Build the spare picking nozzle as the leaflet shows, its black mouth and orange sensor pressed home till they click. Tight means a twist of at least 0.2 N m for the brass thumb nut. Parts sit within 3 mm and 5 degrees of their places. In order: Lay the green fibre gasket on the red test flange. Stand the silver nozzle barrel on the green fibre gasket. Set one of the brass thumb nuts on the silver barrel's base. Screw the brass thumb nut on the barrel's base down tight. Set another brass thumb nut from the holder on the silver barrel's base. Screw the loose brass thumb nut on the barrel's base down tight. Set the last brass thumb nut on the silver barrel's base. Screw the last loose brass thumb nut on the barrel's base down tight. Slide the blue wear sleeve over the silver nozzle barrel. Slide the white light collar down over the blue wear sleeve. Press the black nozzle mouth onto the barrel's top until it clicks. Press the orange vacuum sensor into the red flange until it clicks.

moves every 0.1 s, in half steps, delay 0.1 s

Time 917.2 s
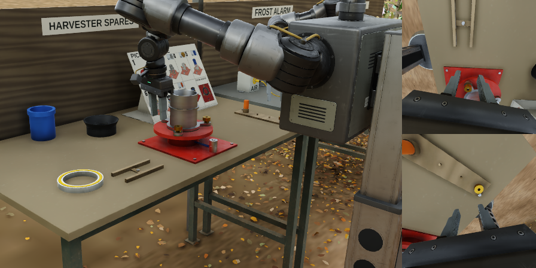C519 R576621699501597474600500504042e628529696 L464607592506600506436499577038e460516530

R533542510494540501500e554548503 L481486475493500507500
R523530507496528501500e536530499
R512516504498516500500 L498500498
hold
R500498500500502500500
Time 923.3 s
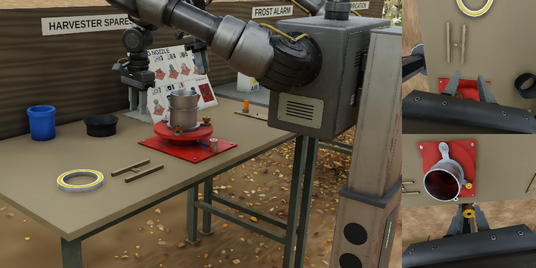C519 R497581641524596486549500587026e547498652 L447602587499600500432499573038e453513530

R498500498 B553501526
B545501524
B533501518
R506496499 L506496499 B518500510
hold
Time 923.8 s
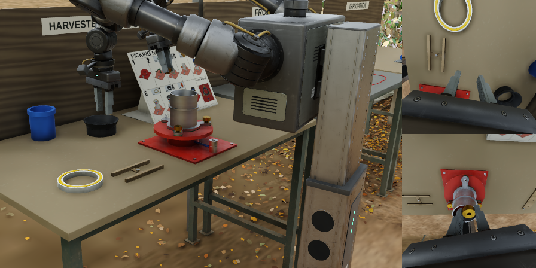C519 R468582646526596488541500591026e516498661 L424604589500600500426500567038e435513531

hold
hold
hold
hold
hold
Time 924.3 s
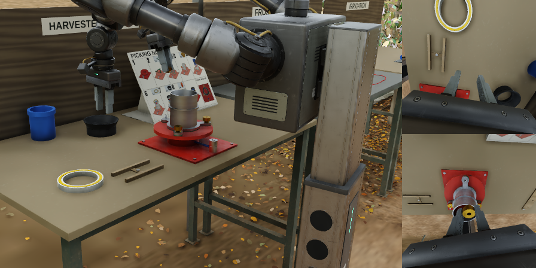C519 R469581646525596488541500591026e515498662 L424603589500600500426500567038e434513531

hold
hold
R502514498
R500534500
R498558500
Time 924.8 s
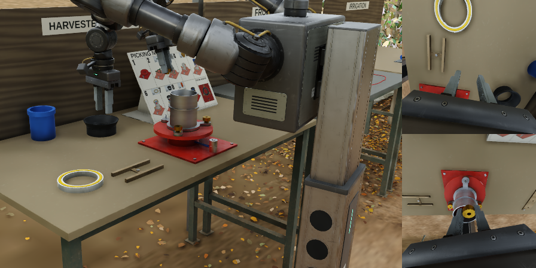C519 R469584646526596488541500591026e515498662 L424603589500600500426500567038e434513531

R498574500
R500588500
R500592500
R500588498
R498578498
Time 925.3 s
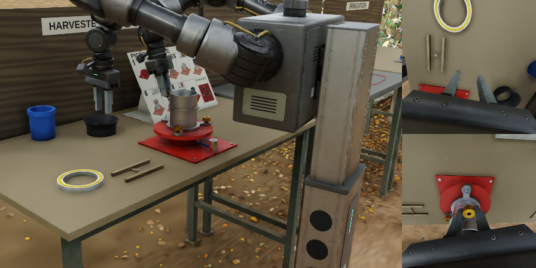C519 R469605646526596488541500591026e510511667 L424603589500600500426500567038e434513531

R498558500
R500538500
R500516500
R500504500
R500498500500498500500
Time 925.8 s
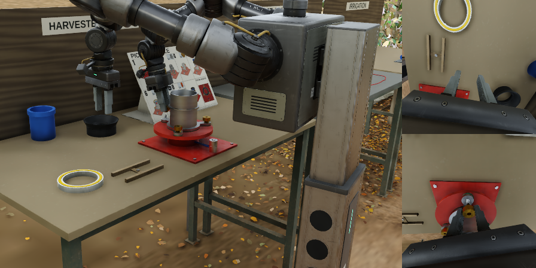C519 R469617646526596488541500591026e507521669 L424603589500600500426500567038e434513531

hold
hold
R500506500498500498500
R500514498497500496500
R500516498
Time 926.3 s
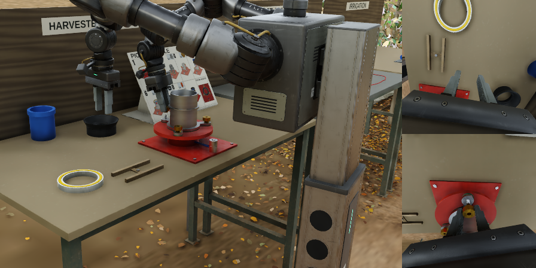C519 R469617646527596488541500591026e506521668 L424603589500600500426500567038e434513531

R500516500
R502516500
R502516500500504500500
R500512500500516500500
R500506500500530500500
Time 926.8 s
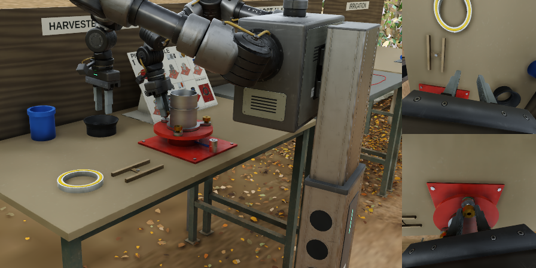C519 R469622646527595486543500590026e505525668 L424603589500600500426500567038e434513531

R500502498500536500500
R500502498500534500500
R500502498500522500500
hold
R500502498500502500500
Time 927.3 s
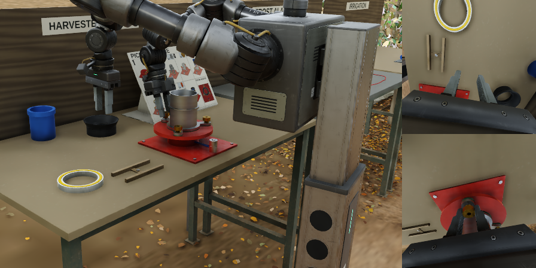C519 R468622646523595480564500577026e508528675 L424603589500600500426500567038e434513531

hold
R500502498500500500510
R500502498500500500504
hold
R500500500
R497498504
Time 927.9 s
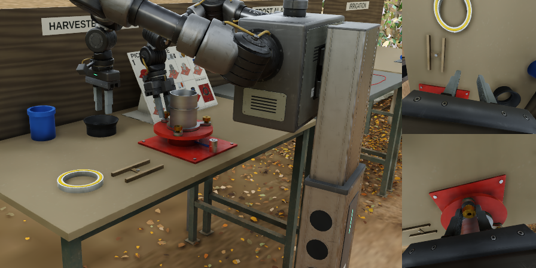C519 R468622646523595480565500576030e508529675 L424603589500600500426500567038e434513531

R488496515
R477494521
R478496511
R491500495
R520500472
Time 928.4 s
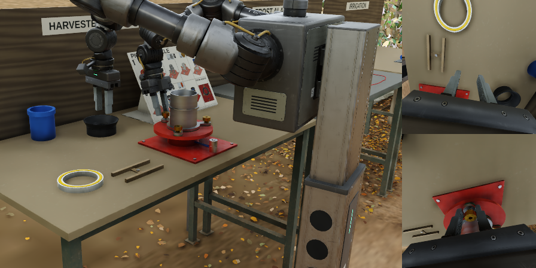C519 R465621649523595480565500576030e507529672 L424603589500600500426500567038e434513531

R544500457
R542498469
R521498497500500500500
R484500526
R456500541
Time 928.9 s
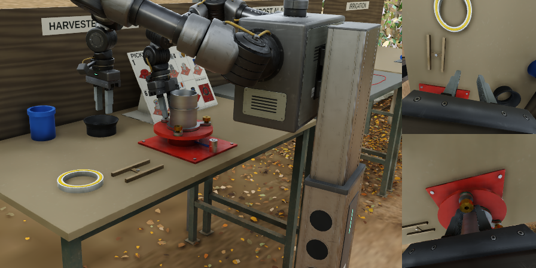C519 R472622644523595481564500577030e509528677 L424603589500600500426500568038e434513531

R458500529
R480502499
R518502470e502492500
R544500457e517486524
R542498469e518496531
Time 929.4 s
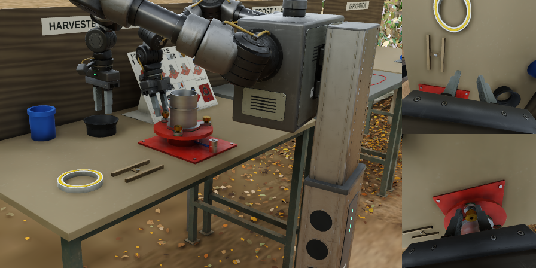C519 R466622647524595481564499576030e507528672 L424603589500600500426500568038e434513531

R521498497e513498522
R484500528e498502498
R456500543
R458500527
R480502499
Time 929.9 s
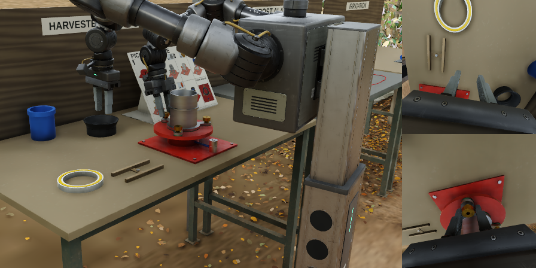C519 R467622647524595480564500577030e508528674 L424603588500600500426500567038e434513531

R518502470
R544498457
R540498469
R520498499
R484500528
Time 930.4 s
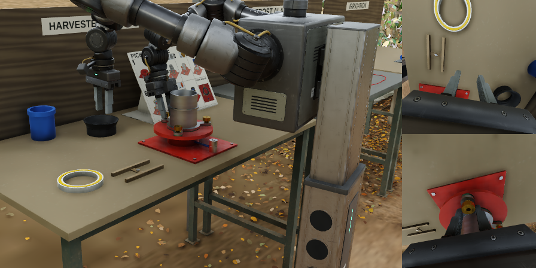C519 R471622643523595481564500577030e509528676 L424603589500600500426500568038e434513531

R456500541
R458502529
R480502499
R516500470
R544498457
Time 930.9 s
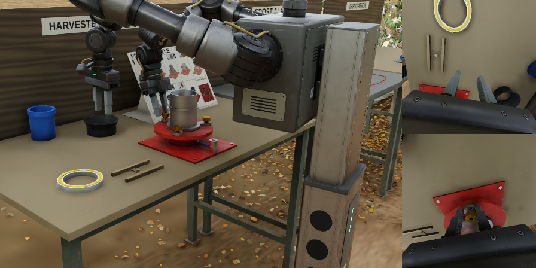C519 R465622648524595480564500576030e506529672 L424603589500600500426500567038e434513531

R540498469
R521498497
R484498526
R456500541
R458500529
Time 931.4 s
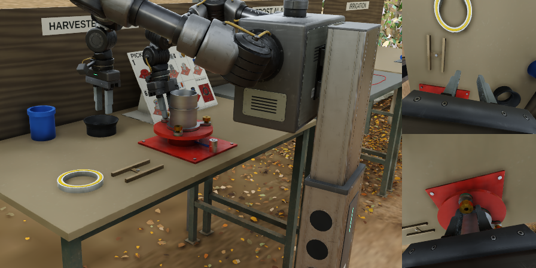C519 R470622645523595480564500577030e509529676 L424603588500600500426500567038e434513531

R480502499
R518500470
R546498458
R542498469
R519498496
